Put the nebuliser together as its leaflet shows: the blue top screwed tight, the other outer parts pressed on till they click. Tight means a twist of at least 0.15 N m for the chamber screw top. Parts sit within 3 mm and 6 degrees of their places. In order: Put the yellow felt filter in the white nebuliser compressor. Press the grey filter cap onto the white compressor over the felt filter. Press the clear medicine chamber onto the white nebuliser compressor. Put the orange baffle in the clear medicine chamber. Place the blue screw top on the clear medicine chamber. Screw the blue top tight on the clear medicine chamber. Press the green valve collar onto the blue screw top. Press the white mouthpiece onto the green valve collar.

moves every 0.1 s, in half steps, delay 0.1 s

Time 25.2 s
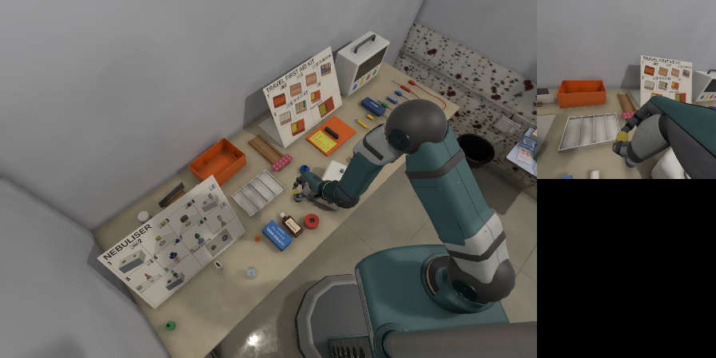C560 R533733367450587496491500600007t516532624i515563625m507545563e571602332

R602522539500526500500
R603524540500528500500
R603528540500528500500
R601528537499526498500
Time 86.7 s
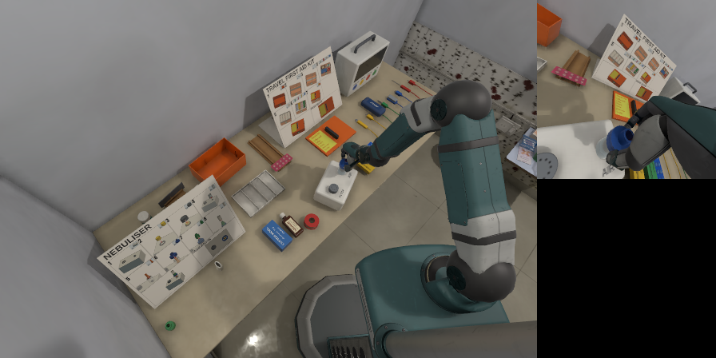C560 R582742403500600500478500598028t517515625i514571625m506544570e598606348

Rt488500500i512500500
Rt481505500i518496500
Rt481507500i517493500
Rt490510500i509491499
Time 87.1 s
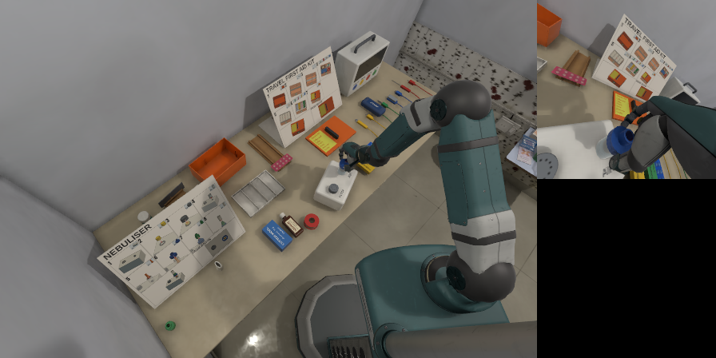C560 R582742403500600500478500598030t507514625i525573626m506544570e598606348

Rt502514500i499487498
Rt510518499i492483496
Rt514513499i491485496
Rt514512499
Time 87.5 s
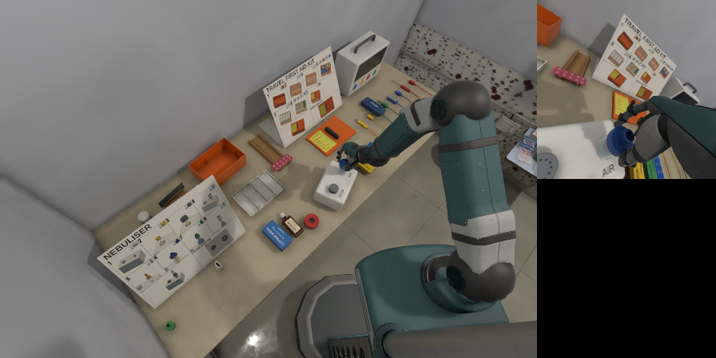C560 R582742403500600500479500598015t498524625i533563625m506544570e598606348

Rt514512499i491487496
Rt514513498i491487495
Rt515514497i491487494
Rt515515497i492486495
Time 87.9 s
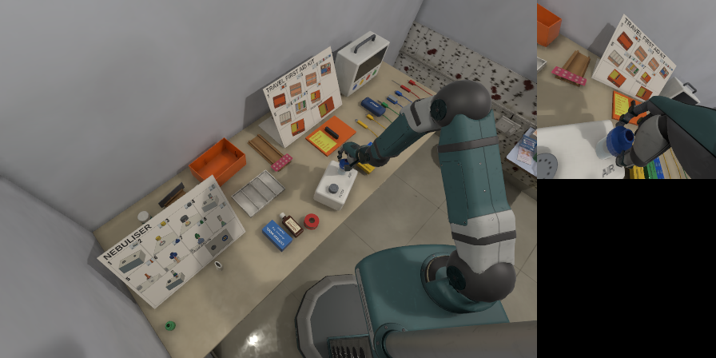C560 R582742403500600500479500598020t503521625i529565626m506544570e598606348

Rt514517496i492486495
Rt513518496i493485495
Rt512519496
Rt506500499i496501500
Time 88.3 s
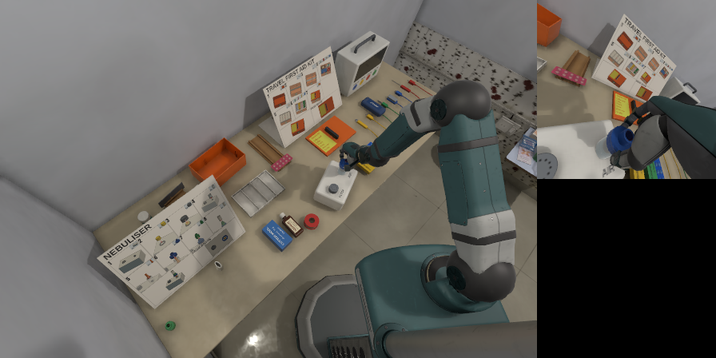C560 R582742403500600500478500598024t512517625i519568625m506544570e598606348

Rt503498499i497503500
Rt502496499i498505500
Rt499497500i501504500
Rt491499500i508502500
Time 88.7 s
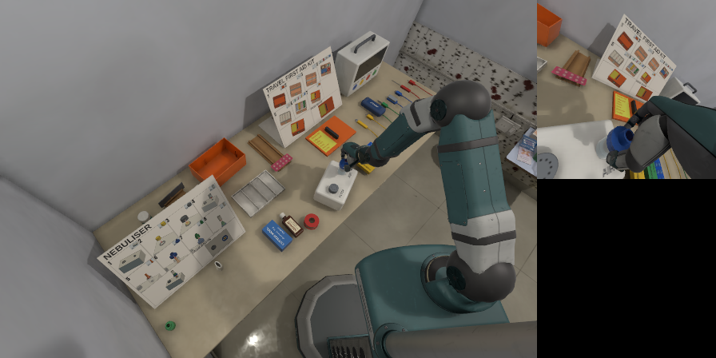C560 R582742403500600500478500598029t518515624i514572625m506544570e598606348

Rt483503500i516498500
Rt481507500i519494500
Rt486508500i513492500
Rt497512500i503489499
